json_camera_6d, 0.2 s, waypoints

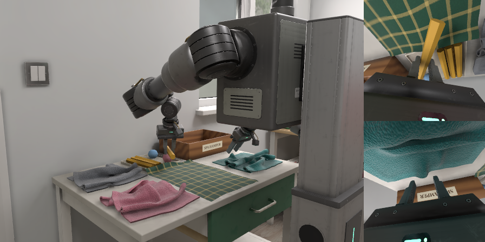R 247 140 1484, -38 74 55, -74 11 -66, 45. L -56 132 1342, -6 91 42, -98 4 -22, 22. Base. Camera 410, 0 -99 -15
{"right": {"position": [0.247, 0.140, 1.484], "rotation": [0.553, 0.659, -0.510, -0.740, 0.106, -0.664], "gripper": 0.045}, "left": {"position": [-0.056, 0.132, 1.342], "rotation": [0.211, 0.422, -0.882, -0.976, 0.035, -0.217], "gripper": 0.022}, "base": [0.000, 0.000, 0.000]}

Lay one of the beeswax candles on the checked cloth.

{"right": {"position": [0.247, 0.140, 1.484], "rotation": [0.553, 0.659, -0.510, -0.740, 0.106, -0.664], "gripper": 0.045}, "left": {"position": [-0.046, 0.135, 1.334], "rotation": [0.046, 0.418, -0.907, -0.999, 0.011, -0.046], "gripper": 0.000}, "base": [0.000, 0.000, 0.000]}
